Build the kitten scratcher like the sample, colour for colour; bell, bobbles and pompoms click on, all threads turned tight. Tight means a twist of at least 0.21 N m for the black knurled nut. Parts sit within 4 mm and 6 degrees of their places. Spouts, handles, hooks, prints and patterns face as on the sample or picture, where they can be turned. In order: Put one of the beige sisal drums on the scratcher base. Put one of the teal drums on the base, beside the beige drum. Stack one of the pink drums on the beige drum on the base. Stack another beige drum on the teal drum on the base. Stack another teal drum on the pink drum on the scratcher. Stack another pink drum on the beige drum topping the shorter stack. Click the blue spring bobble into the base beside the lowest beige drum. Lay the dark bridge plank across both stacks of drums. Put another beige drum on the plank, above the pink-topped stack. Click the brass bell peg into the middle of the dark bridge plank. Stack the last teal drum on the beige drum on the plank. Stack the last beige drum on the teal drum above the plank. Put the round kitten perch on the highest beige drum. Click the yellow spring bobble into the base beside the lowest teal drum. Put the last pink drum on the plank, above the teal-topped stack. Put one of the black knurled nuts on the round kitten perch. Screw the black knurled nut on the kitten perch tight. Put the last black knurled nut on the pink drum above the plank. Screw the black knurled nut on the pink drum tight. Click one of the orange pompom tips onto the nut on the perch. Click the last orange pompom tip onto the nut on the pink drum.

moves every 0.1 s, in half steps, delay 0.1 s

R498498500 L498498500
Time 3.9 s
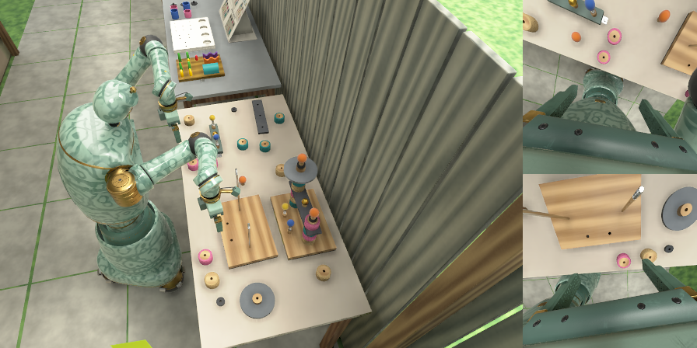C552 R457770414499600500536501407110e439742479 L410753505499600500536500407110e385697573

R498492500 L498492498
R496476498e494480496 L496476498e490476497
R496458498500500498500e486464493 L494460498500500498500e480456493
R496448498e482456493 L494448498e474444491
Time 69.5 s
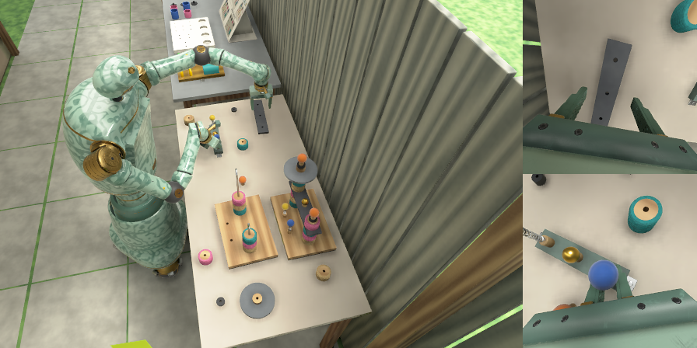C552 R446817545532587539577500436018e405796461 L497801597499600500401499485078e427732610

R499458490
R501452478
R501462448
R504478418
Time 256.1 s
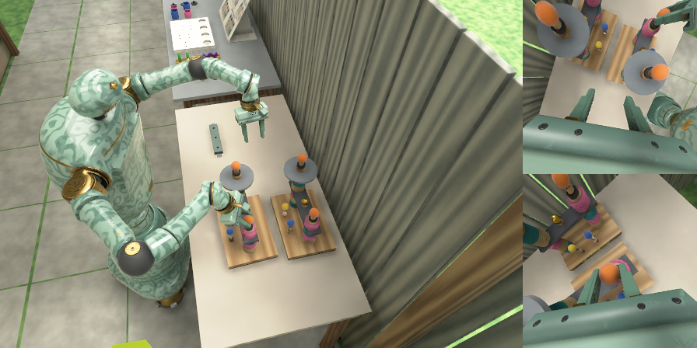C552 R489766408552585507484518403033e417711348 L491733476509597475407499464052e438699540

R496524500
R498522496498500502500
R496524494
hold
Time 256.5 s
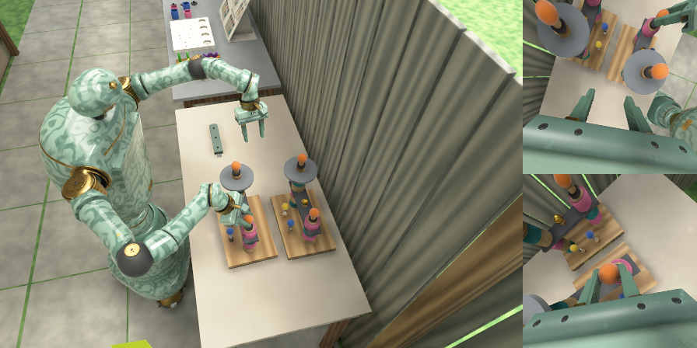C552 R489766409554584509484520403032e416712347 L491733476509596475407499464052e438699540

R496524494496500504500
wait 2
R496526494
hold
R496530494
R496532494
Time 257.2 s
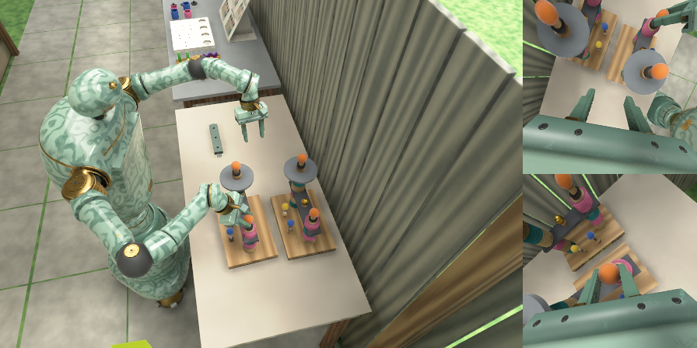C552 R489766409555583509485521403031e416713347 L491733476509596475407499464052e438699540

R496534494
hold
hold
R496532492
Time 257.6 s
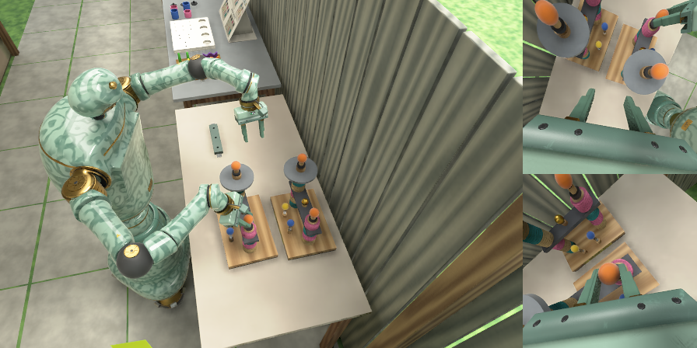C552 R489767409555583509485521403032e416713347 L491733476509596475407499464052e438699540

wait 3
R498534492
R498536492
R498538492
R498538492
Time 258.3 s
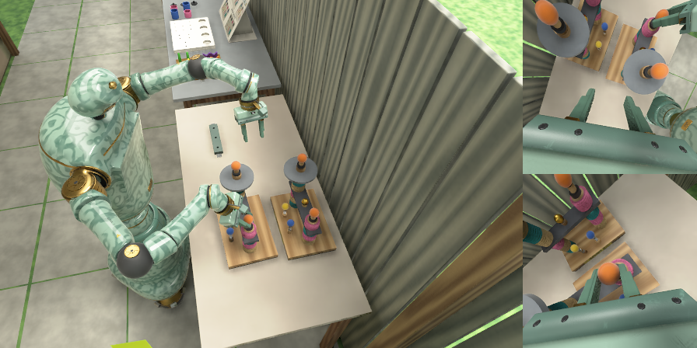C552 R489768409555583509485521403032e416714347 L491733476509596475407499464052e438699540

hold
R496536492
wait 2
R498532492
R498526492
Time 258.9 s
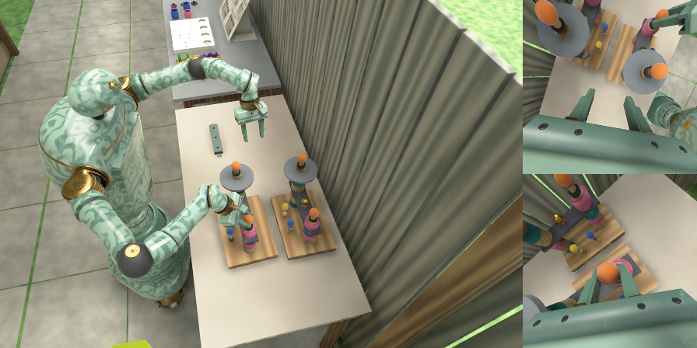C552 R489768409555583509485521403032e416714347 L491733476509596475407499464052e438699540

R496518492
R495510490
R496504492
R498500492
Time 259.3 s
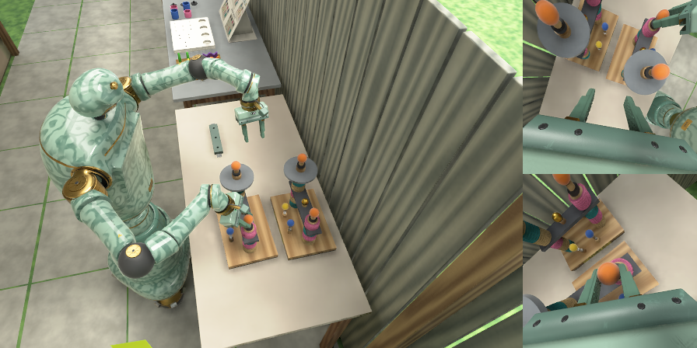C552 R489768409554584509485520403032e416713347 L491734476509597475407499464052e438699540

hold
hold
R498498498500500500500
hold
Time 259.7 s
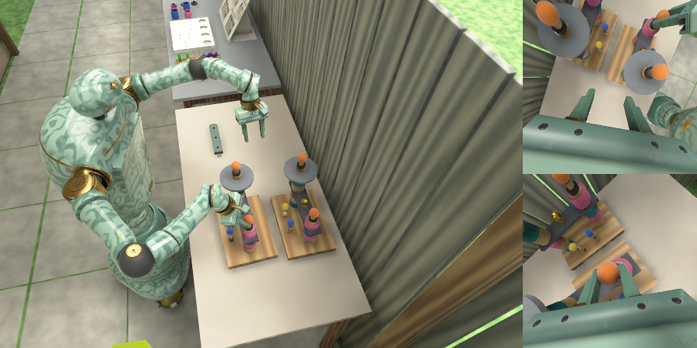C552 R489768409553585509484520403032e416713347 L491733476509597475407499464052e438699540

hold
hold
R498498500500500500500
hold
hold
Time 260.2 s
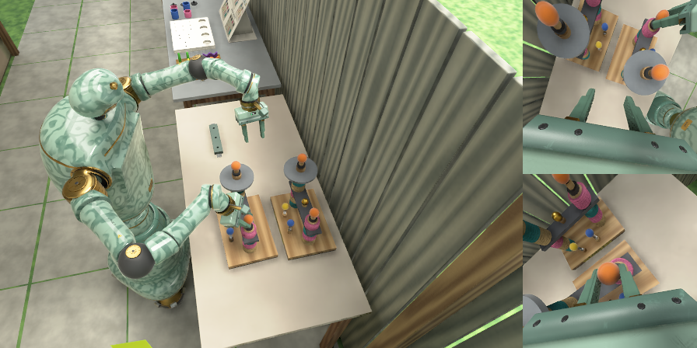C552 R489768409553584510485522404032e416713347 L491733476509597475407499464052e438699540

hold
R498498500498500500518
hold
hold
hold
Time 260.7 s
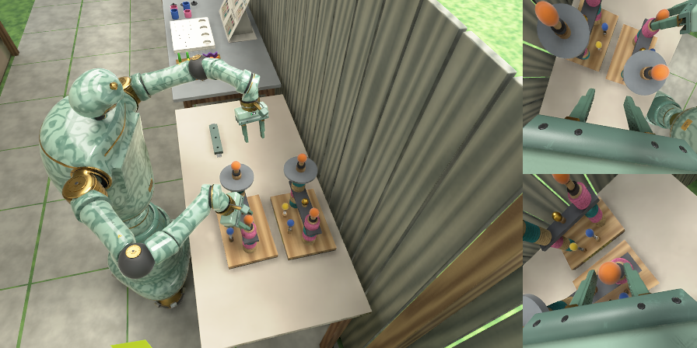C552 R489768409553584510485521403050e416713347 L491733476509597475407499464052e438699540

hold
R498496498498500500500
R498486494496502500500
R498472492496502500500
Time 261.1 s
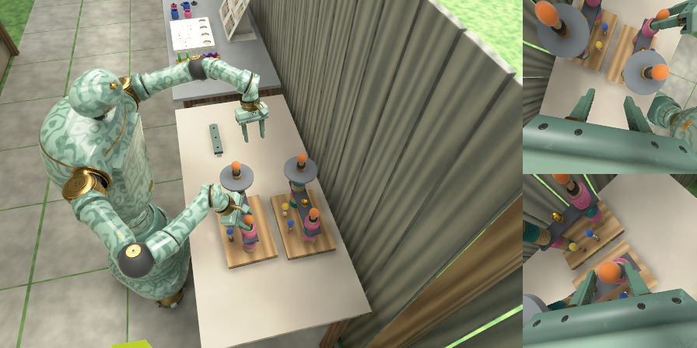C552 R488767409552585509484520403050e416713347 L491733476509597475407499464052e438699540

R498456496496500500500
R500454498
R504458498
R504472496
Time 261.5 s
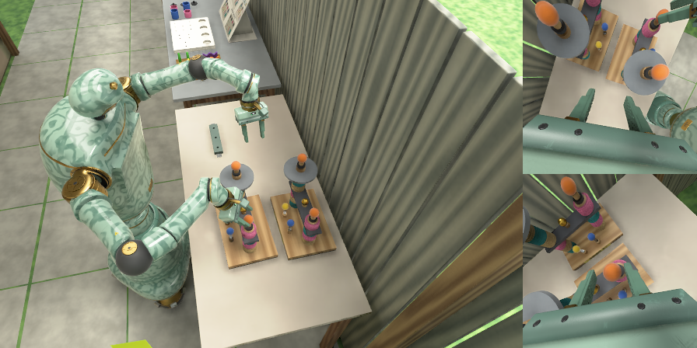C552 R488759408552585507484518403050e416709347 L491733476509597475407499464052e438699540

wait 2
R500498500500500500460
R500498500500500500460
R498498500500500500460
R498500500
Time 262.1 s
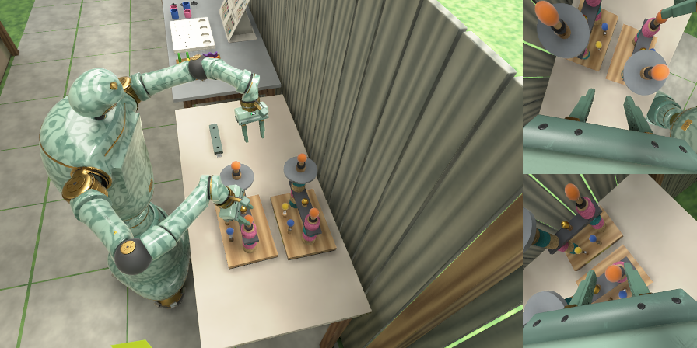C552 R489756408552585507484518403050e416708347 L491733476509597475407499464052e438699540

hold
hold
R500500500500500500477
hold
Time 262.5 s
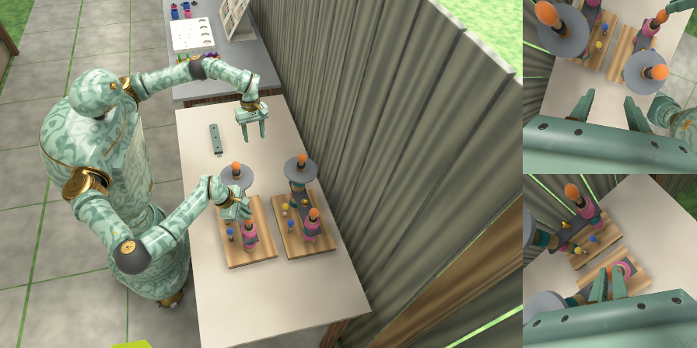C552 R489757408552585507484518403010e415708347 L491733476509597475407499464052e438699540

R498498500
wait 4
R500502500
R500504500
R498506500
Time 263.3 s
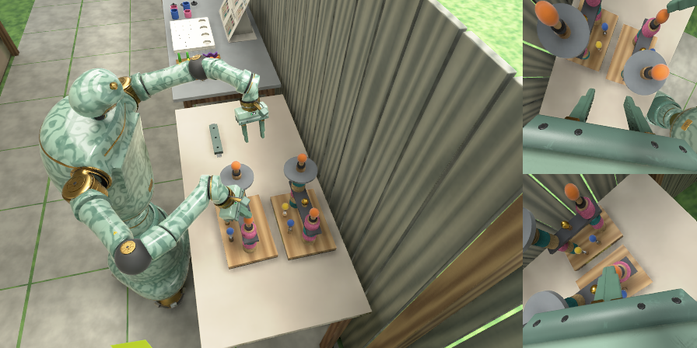C552 R489757408552585507484518403000e415708347 L491733476509597475407499464052e438699540

R498508500
R498510500
R498510500
R498512500
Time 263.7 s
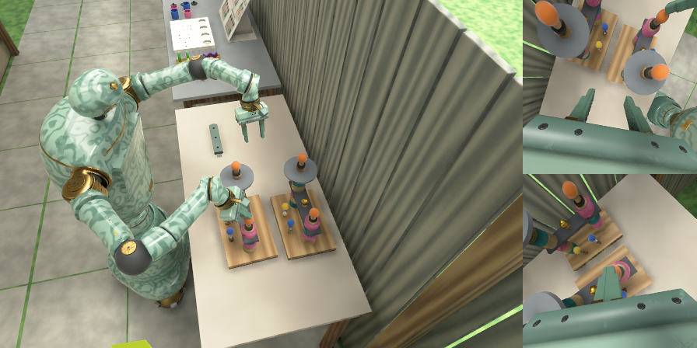C552 R489758407552585507484518403000e416709347 L491733476509597475407499464052e438699540

R500516500
R500520498
R500522498
R500524500
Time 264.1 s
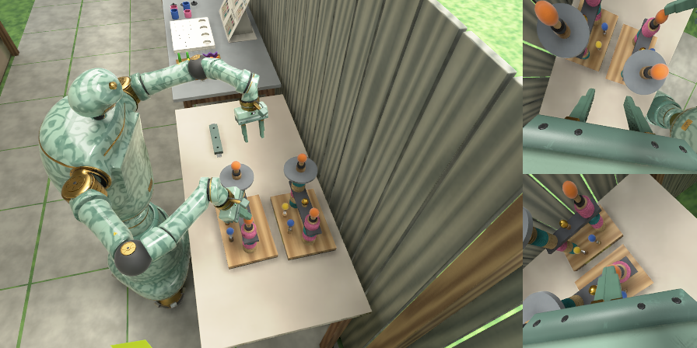C552 R489759407553585507484518403000e415709347 L491733476509597475407499464052e438699540

R500524500
R500530500
R502534500
R500538500
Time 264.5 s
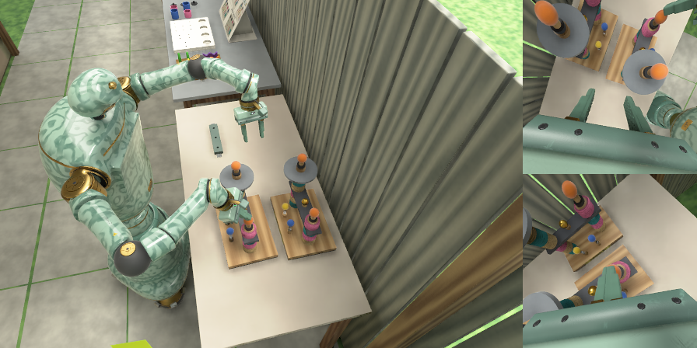C552 R489760407554584507484519403000e415710346 L491733476509596475407499464052e438699540

R500542500
R500546500
R504504500500500502500
R502504502500500504500
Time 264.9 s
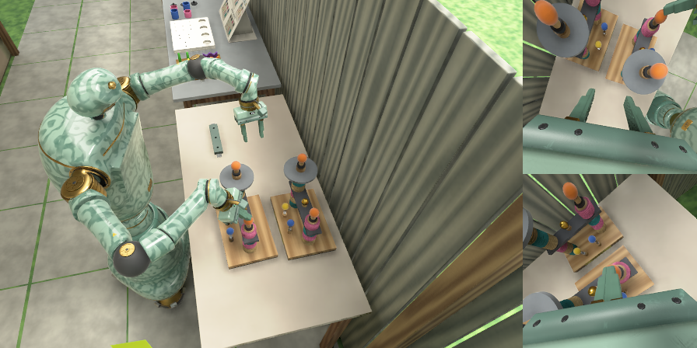C552 R489760407555583508484519403000e415710346 L490733476509596475407500464052e438699540

hold
hold
R498504502
hold
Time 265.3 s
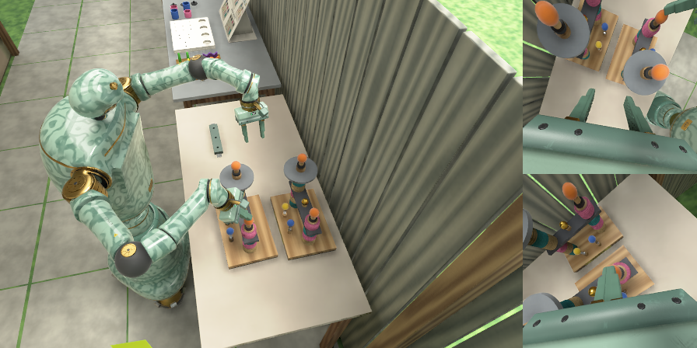C552 R489759407554584508484519403000e415710346 L491733476509597475407499464052e438699540

R500502502498500504500
R498492502 L500502500
R498476502500500502500
R498458500
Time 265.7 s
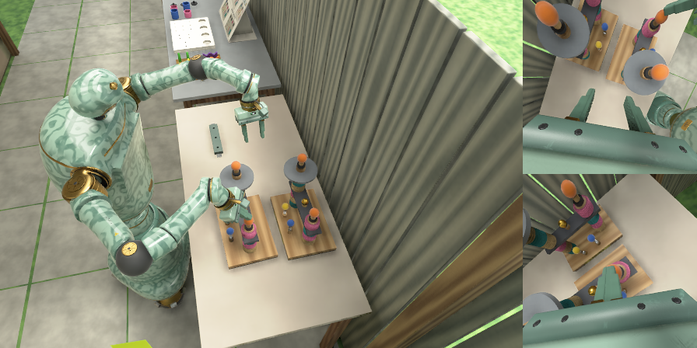C552 R489759407552585507484518403000e416709347 L491734476509597475407499464052e438699540

R498452500 L498498500
R498468500
hold
hold
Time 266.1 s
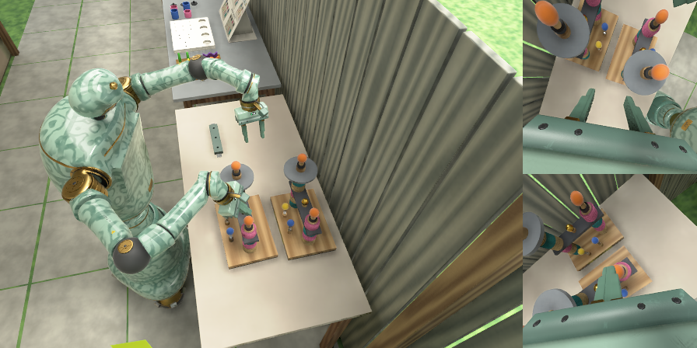C552 R489751408552585507484518403000e415706347 L491734476509597475407499464052e438699540

hold
R500492500500500500540
R500484500500500500540
R500486502500500500540
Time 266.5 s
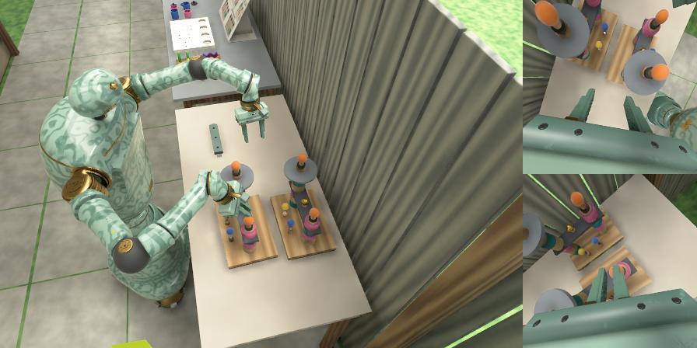C552 R489750407552585507484518403027e415706347 L491734476509597475407499464052e438699540

hold
R498500500
hold
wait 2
R486480499
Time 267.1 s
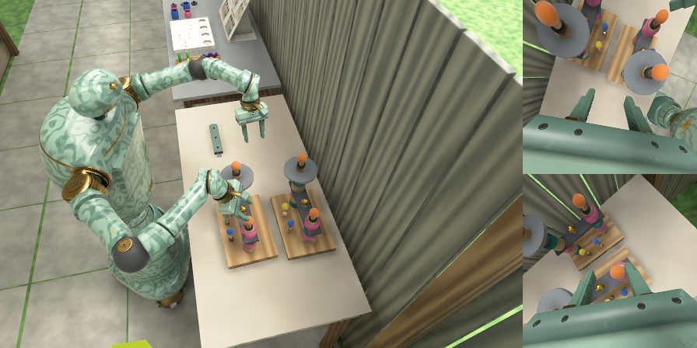C552 R489749408552585507484519403052e415705347 L491734476509597475407499464052e438699540

R476460497
R470448496
R470454498
R482470499
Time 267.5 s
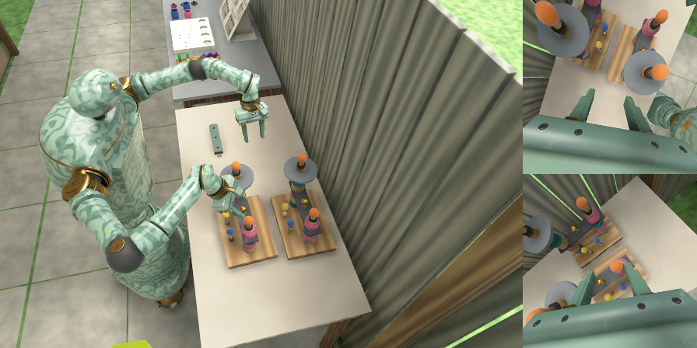C552 R484741407553585508484519403052e413702346 L491734476509597475407499464052e438699540

hold
hold
hold
hold
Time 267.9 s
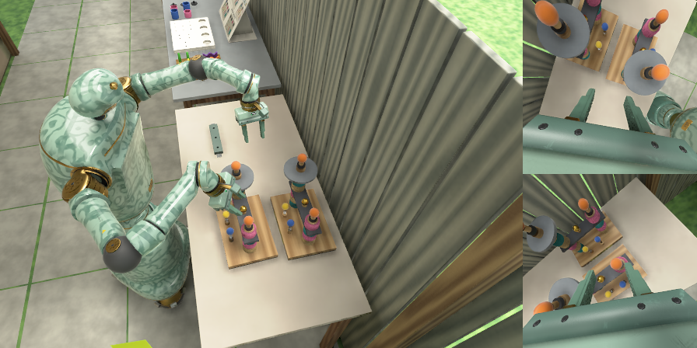C552 R483739407552585508484519403052e411700345 L491734476509597475407499464052e438699540

hold
hold
hold
hold
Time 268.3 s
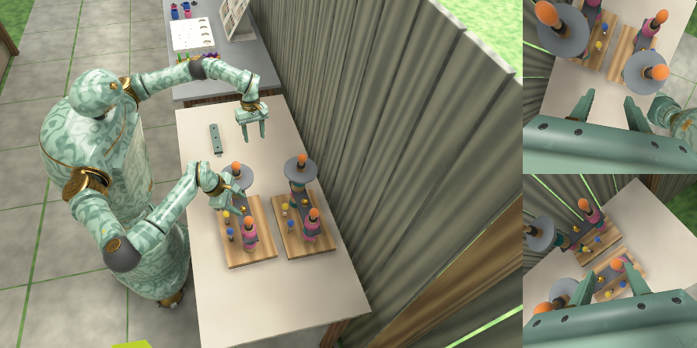C552 R483739407552585508484519403052e411700345 L491734476509597475407499464052e438699540

hold
hold
hold
hold
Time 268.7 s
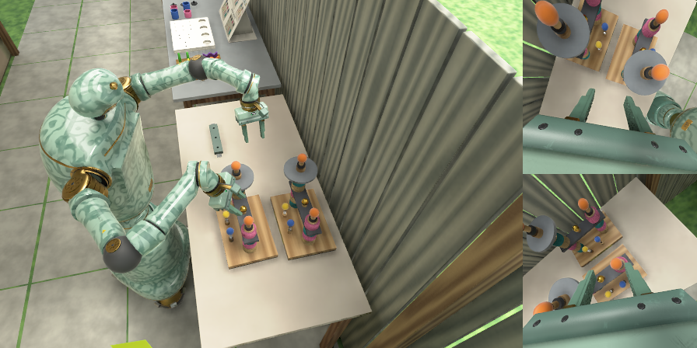C552 R483739407552585508484519403052e411700345 L491734476509597475407499464052e438699540

done
